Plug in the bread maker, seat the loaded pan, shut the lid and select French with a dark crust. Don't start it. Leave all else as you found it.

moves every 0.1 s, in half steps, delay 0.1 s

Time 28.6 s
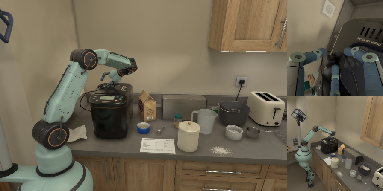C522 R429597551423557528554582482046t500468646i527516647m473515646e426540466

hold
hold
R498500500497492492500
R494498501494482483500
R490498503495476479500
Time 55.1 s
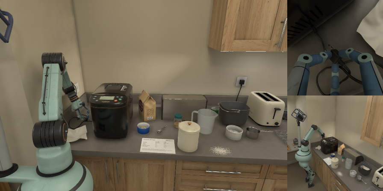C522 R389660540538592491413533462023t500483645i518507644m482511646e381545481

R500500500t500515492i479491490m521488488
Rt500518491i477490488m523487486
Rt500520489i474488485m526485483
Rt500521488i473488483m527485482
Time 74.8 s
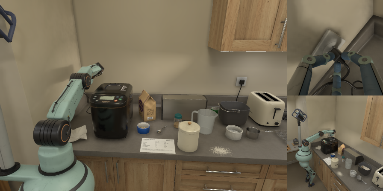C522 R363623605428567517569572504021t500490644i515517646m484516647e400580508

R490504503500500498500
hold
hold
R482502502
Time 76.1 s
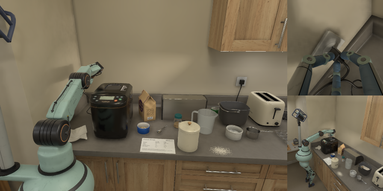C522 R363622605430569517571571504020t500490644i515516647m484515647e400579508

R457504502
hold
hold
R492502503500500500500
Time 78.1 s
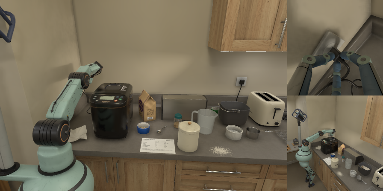C522 R363622605431571517572569503018t500489645i515514647m485514647e400578508

R504504499501498508500i497493499m503493499
R506506499502496514500i497492499m502492499
R506506499504494519500i497492498m502492498
R506506499504494519500i496493498
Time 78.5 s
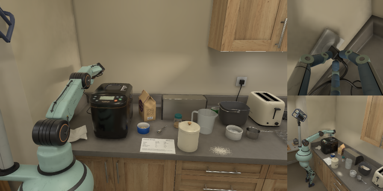C522 R364623605425564516566575506017t500484646i516509648m486508647e402580508

R508506499504496519500
R508506499504496517500i495495497
R506502499503498510500m502500500
Rt500501500i496498497m500503501
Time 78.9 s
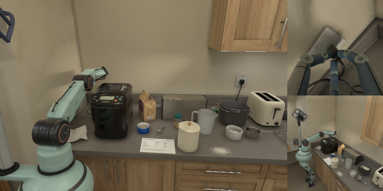C522 R366624605418555516557582510014t500484646i514505646m487504645e405583509

hold
Ri497500499m499503501
R498500500i497500499
R494500499i498501500
R490500501i498502500
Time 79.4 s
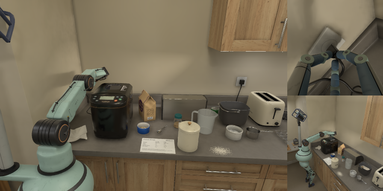C522 R366624605418555516557582510013t500484647i512505645m487508647e405582509

R486500500i499502500
R482502500
R476502501i500501501
R470504500i501500502
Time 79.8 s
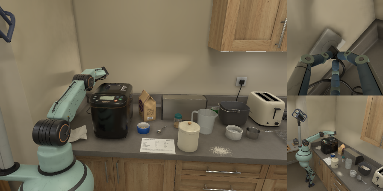C522 R365623605418555517557582510015t500484647i511509645m487510647e405582509

R466504501
R459506503i502498502m500496500
R455508502
R451510501
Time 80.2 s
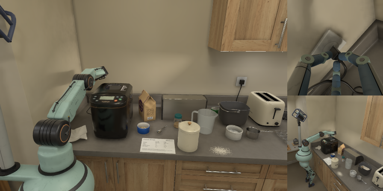C522 R364623605419556517558581509019t500484647i511513645m485512648e404581508

R449510501i502495502m502492498
R447512503i502494503
R447512503i503493503m504491497
R445512503i504491504m506489497
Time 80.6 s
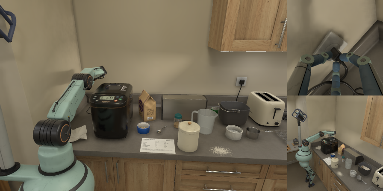C522 R363622605419556518558581509021t500484647i510515645m482513648e403581508

R445514501i505490504m507488497
Ri506488504m508486496
Ri506487504m509485495
Ri507486504m510485495
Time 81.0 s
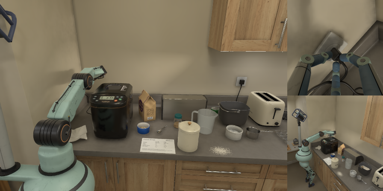C522 R363622605420557518559580509021t500484647i510515645m482513648e403580508

R447514501m510484494
R460514501i508485504m511483494
R474514500t500493500i515488504m506487494
R486512498t500491500i519490504m503490494
R494508499i521491503m501494495
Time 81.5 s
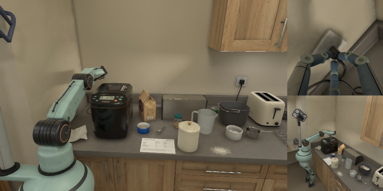C522 R364623605419556517558581509018t500479647i512510646m485503645e404581508

R500506500i522492502m498498497
R502500500t500497500i523494502m493510503
R510478497t500497500i503507499m489510504
R517456492t500496500i495509498m491512504
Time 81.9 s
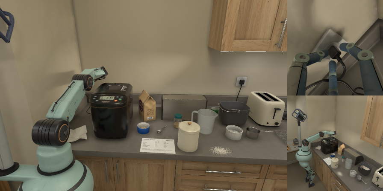C522 R365622605418555516557582510037t500474647i534503648m481507645e405582508

R520440485500502498500t500495500i495510498m492509502
R522432475499506492500t500495500i498508499
R525420465498510486500t500495500i501507500m496504500
R528416455499514480500t500495500i503505500m495503500
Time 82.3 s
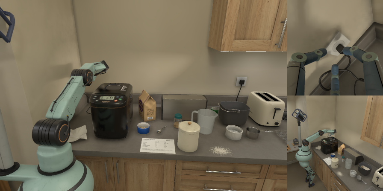C522 R370607600422560519562579507047t500469647i528515647m473515647e406568502

R529414451497516477500t500496500i503503500
R529414451497516477500t500495500i504503500m495503500
R531416454497516475500i503502500m497502500
R530420456501512476500t500496500i503502500m497502500
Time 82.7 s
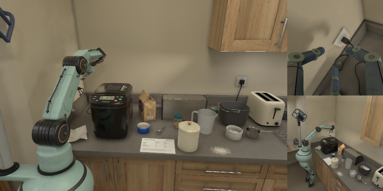C522 R376591591434570526572569499056t500464647i531518647m469518647e404552490

R531450464508496483500
R530486474514478490500t500497500i503502500m497502500
R531502482517470492500
R530502484519468494500t500497500i503502500m497502500
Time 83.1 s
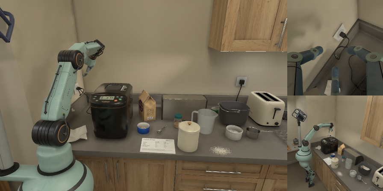C522 R384583583440575527580559512064t500460647i534520647m465520647e405542481

R531500482521468495500
R529500480521468495500t500497500i503502500m497502500
R529500478523468495500
R527500479523470495500t500497500i503502500m497502500
